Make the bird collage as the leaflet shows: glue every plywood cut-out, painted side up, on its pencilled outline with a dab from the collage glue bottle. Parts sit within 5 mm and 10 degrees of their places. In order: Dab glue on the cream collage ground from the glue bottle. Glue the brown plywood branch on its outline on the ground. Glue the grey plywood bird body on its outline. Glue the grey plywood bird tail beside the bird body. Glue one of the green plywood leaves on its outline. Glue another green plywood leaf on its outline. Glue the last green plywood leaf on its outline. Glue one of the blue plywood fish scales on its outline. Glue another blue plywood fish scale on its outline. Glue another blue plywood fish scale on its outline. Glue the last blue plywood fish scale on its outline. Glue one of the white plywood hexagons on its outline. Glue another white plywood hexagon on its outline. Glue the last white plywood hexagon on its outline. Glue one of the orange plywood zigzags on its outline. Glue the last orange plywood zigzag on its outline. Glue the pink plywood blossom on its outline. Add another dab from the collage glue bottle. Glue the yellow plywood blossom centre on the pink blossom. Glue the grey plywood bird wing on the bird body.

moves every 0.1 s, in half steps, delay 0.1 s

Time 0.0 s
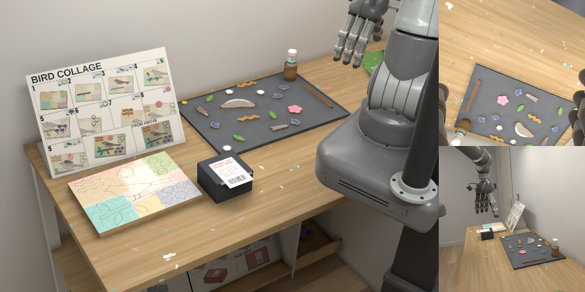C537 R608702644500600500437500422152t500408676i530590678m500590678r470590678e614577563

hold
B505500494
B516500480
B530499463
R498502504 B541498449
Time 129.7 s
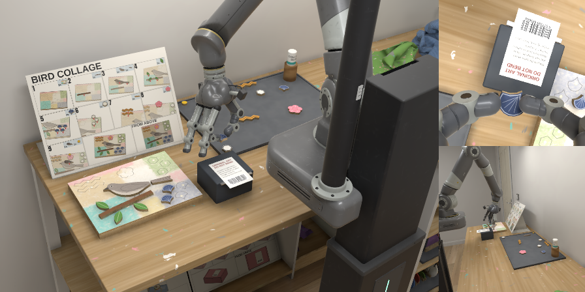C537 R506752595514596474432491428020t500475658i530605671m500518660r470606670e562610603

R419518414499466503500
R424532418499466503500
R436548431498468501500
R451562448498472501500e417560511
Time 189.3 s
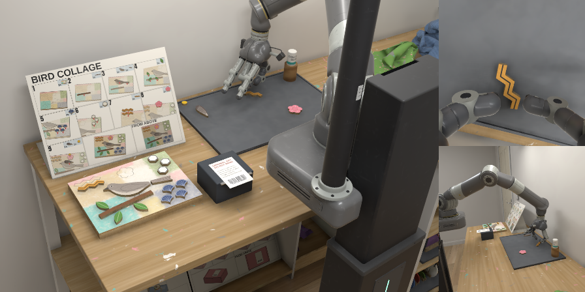C537 R536776707492599490438487423024t500475658i530624657m500523661r470624657e585654642

R499532498501510502500
R502528499
R500520500
R498510501
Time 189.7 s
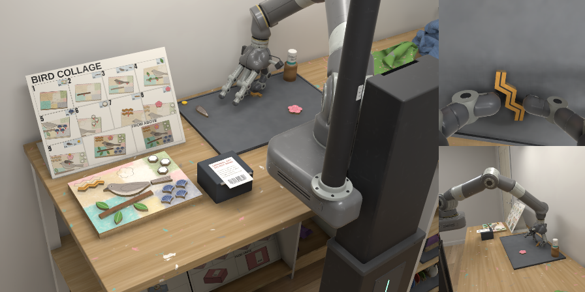C537 R536782706491599490433487427024t500475658i530624657m500523661r470624657e586657644

R500504500
hold
hold
Rt500504500m500495499
hold
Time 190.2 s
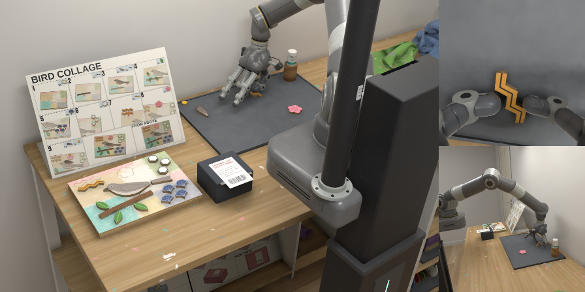C537 R536783707491599491433487427024t500475658i530624657m500523661r470624657e585658644

Rt500504500m500495500
Rt500504500m500495500
Rm500495500
Rt500503500m500495500
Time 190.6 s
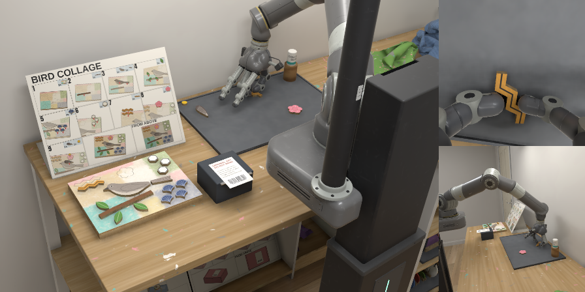C537 R536783707491599491433487427014t500480658i530624657m500517660r470624657e585658644

Rt500504500m500495500
Rt500504500m500495500
Rt500504500m500495500
Rt500500499m500498499
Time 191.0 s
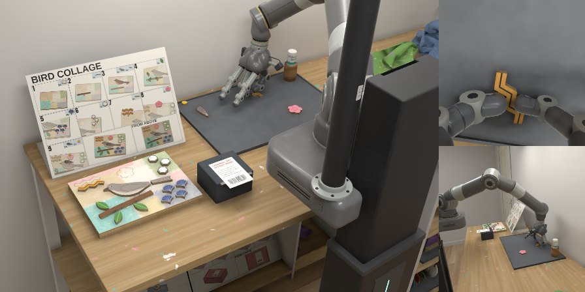C537 R536783707491599491433487427006t500482658i530624657m500512661r470624657e585658644

Rt500502498i500495504m500496497r500495504
Ri500493506m500495497r500493506
R500498500t500504498i500492506m500494497r500493506
R500488500t500503499i500492506m500495498r500492506
R500474500i500492506m500497499r500492506
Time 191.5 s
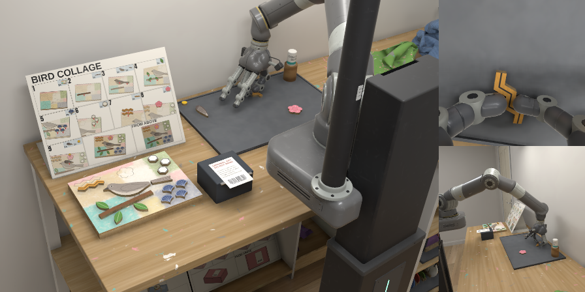C537 R536783706491599491433487427006t500482658i530618662m500511660r470619662e585658644

R498460497500498500500r500493505
R494450490500494500500i500495504r500495504
R486448473499492498500i500498502r500497502
R475450456499492498500
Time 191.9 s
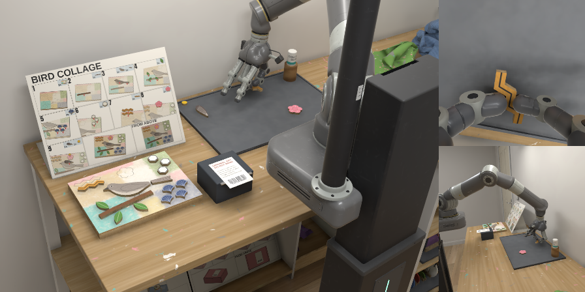C537 R535775705491599491435487425006t500482658i530611668m500511660r470611668e586652642

R462464434500490500500i500500499r500500499
R452480419500488500500i500502498r500501499
R446492404497486499500
R439498397497484499500i500501500
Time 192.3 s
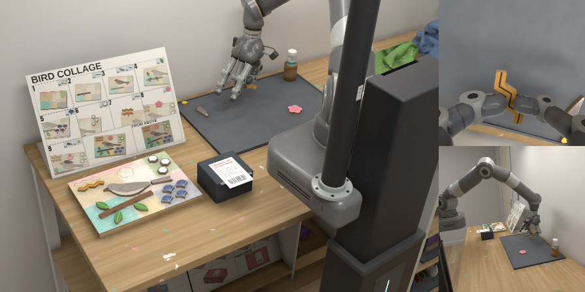C537 R528767692492599491441488420006t500482658i530610668m500511660r470609668e584641636

R437500393500484500500
R438500392500484500500e473472479
R437500393498484501500i500500499
R430500395498484501500
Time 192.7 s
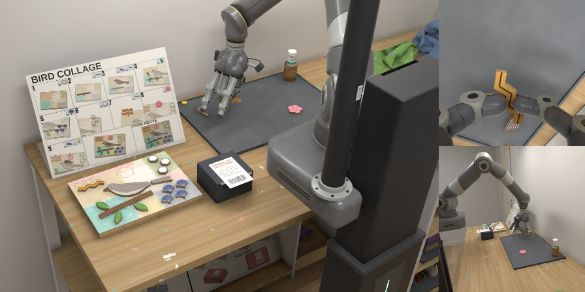C537 R514767668494599490451488414006t500482658i530611668m500511660r470610668e578633631

R428498399498486501500
R424498399498486501500i500500501
R421500406500484500500
R417500408499484498500
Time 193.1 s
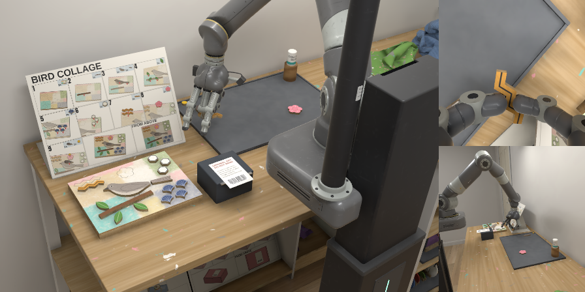C537 R498766645495599489462487409006t500482658i530612667m500511660r470610668e567629626

R414500410497484499500i500503498
R410500415498484501500i500505496
R407500418501484502500
R404500421500484500500
